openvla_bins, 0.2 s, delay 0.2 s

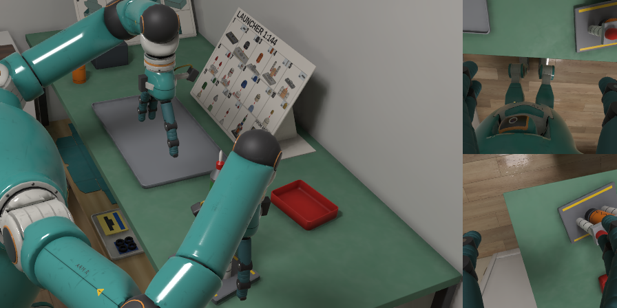R -5 176 1115, -18 76 62, -31 -65 70, 126, tips 0 -75 146, 12 74 147, -12 74 147. L -147 -47 1333, -6 83 55, 45 51 -73, 126, tips 0 75 145, 12 -74 147, -12 -74 147. Base. Camera 1742, 6 -83 -55

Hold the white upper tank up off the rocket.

133 129 147 145 135 202 255 128 128 128 128 128 128 128 128 128 128 128 128 128 128 128 255 128 128 128 128 128 128 128 128 128 128 128 128
